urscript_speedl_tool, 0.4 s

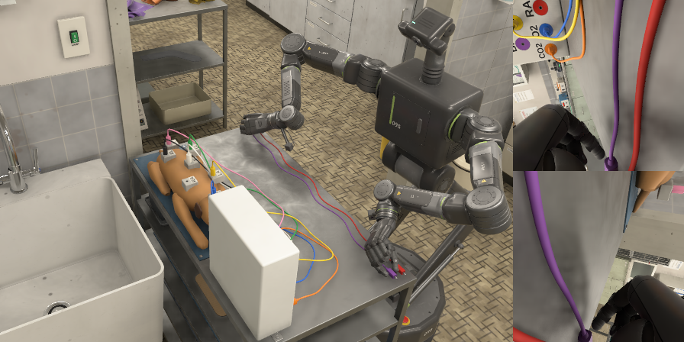R 10 1123 1752, -30 55 78, -93 2 -37, 10, tips 15 29 124, 16 64 125, 6 43 74, -10 40 66, -21 39 60. L 413 1123 1051, 42 54 -73, 87 -1 49, 10, tips 15 -29 124, 15 -64 125, 6 -44 74, -10 -40 66, -22 -39 60. Base. Camera 1141, 2 60 80, 100 -4 0

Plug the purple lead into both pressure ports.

speedl(in_tool([0.010, 0.002, 0.005, 0.00, 0.00, 0.00]), a=5) # right
rq_move(255) # right
set_thumb([0.000, 0.008, 0.000]) # right
set_index([0.001, -0.015, 0.000]) # right
set_middle([0.000, 0.000, 0.000]) # right
set_ring([0.000, 0.000, 0.000]) # right
set_little([0.000, 0.000, 0.000]) # right
speedl(in_tool([0.008, -0.001, 0.006, -0.01, 0.00, -0.01]), a=5) # left
rq_move(253) # left
set_thumb([0.000, -0.014, 0.000]) # left
set_index([0.001, 0.014, 0.000]) # left
set_middle([0.000, 0.000, 0.000]) # left
set_ring([0.000, 0.000, 0.000]) # left
set_little([0.000, 0.000, 0.000]) # left
set_base([0.000, 0.000, 0.000])
